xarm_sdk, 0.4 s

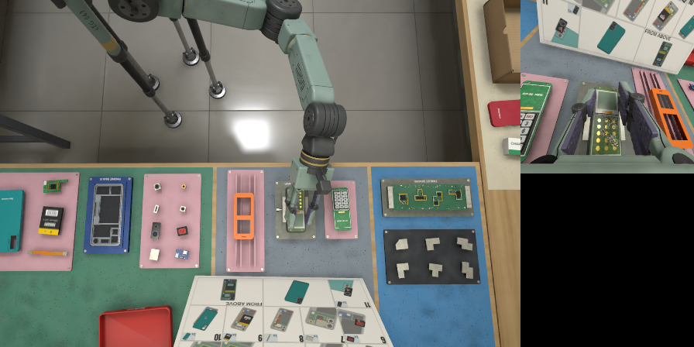R 879 15 48, 58 -58 -57, -55 -79 25, 36. Base. Camera 820 -65 775, -11 9 -99, 58 82 0
arm.set_servo_cartesian([879.3, 14.8, 48.5, 156.0, -51.6, -15.7])
arm.set_gripper_position(255)
base.move(0.0, 0.0, 0.0)

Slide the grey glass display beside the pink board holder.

arm.set_servo_cartesian([886.8, 25.3, 61.4, 156.3, -51.4, -16.0])
arm.set_gripper_position(237)
